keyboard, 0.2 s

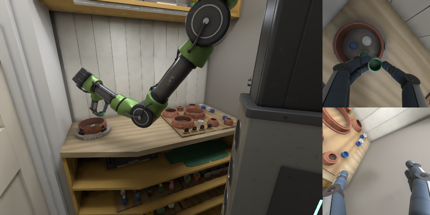R 503 191 842, -4 35 94, 27 -90 35, 126, tips 0 -75 146, 12 74 147, -12 74 147. L -348 300 815, -12 97 23, 53 -14 84, 25, tips 0 21 145, 12 -20 146, -12 -23 146. Base. Camera 1239, 0 32 95, 100 0 0

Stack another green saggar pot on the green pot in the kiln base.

L> a11 f10 s9 x15
